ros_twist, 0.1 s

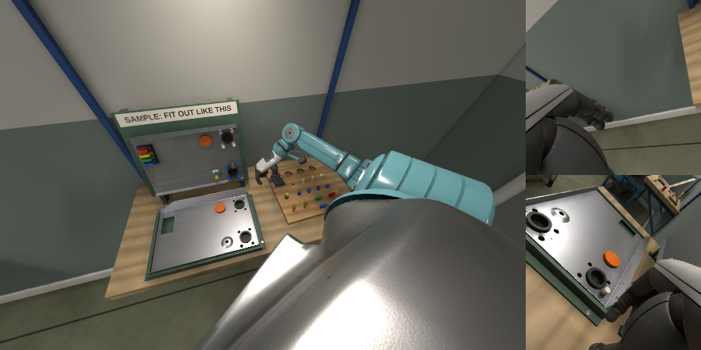R 384 -436 99, 1 0 -100, 55 84 0, 16, tips 15 25 124, 15 69 125, 6 43 74. L 362 302 255, 0 0 -100, -100 0 0, 96, tips 15 12 123, 21 -106 124, 4 -106 125. Base. Head -50 46. Camera 84 -61 633, 45 -53 -72, -76 -65 0

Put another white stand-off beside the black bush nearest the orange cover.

right_twist: {linear: {x: -0.100, y: -0.195, z: -0.003}, angular: {x: -0.04, y: 0.05, z: -0.09}}
right_gripper: {position: 0.016}
right_thumb: {thumb_x: 0.000, thumb_y: 0.000, thumb_z: 0.000}
right_index: {index_x: 0.000, index_y: 0.000, index_z: 0.000}
right_middle: {middle_x: 0.000, middle_y: 0.000, middle_z: 0.000}
left_twist: {linear: {x: 0.000, y: 0.000, z: 0.000}, angular: {x: 0.00, y: 0.00, z: 0.00}}
left_gripper: {position: 0.096}
left_thumb: {thumb_x: 0.000, thumb_y: 0.000, thumb_z: 0.000}
left_index: {index_x: 0.000, index_y: 0.000, index_z: 0.000}
left_middle: {middle_x: 0.000, middle_y: 0.000, middle_z: 0.000}
cmd_vel: {linear: {x: 0.000, y: 0.000}, angular: {z: 0.00}}
head: {pan: 0.00, tilt: 0.00}
